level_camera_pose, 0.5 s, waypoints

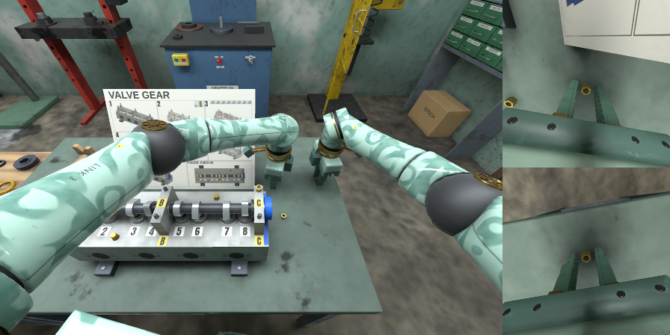R 221 521 422, 0 100 0, 7 0 -100, 27. L 75 521 408, 0 100 0, 27 0 96, 27. Base. Head 12 48. Camera 535, 0 74 67, 100 0 0
R555630355500600500507500400027 L519630352500600500527500596027 B500500500 E500500

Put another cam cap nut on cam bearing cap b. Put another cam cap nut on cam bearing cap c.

R555630355501600500507500400000 L519630352500600500527500596000
